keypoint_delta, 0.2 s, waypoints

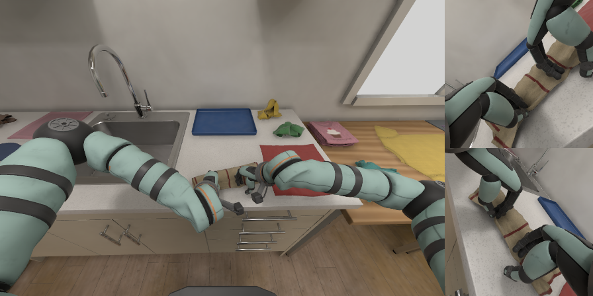R 70 437 275, -8 100 -5, -53 0 85, 26, tips 12 20 104, 18 58 105, 3 59 106. L -25 437 273, 6 97 23, 7 23 -97, 0, tips 13 -36 102, 17 -46 105, 4 -43 102. Base. Head 0 35. Camera 1364, 0 68 73, 100 0 0

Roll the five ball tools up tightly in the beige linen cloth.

R502501494498499502503500495t500500500i500500500m500499499 L500500500t504475486i499520490m500505497 B500500500
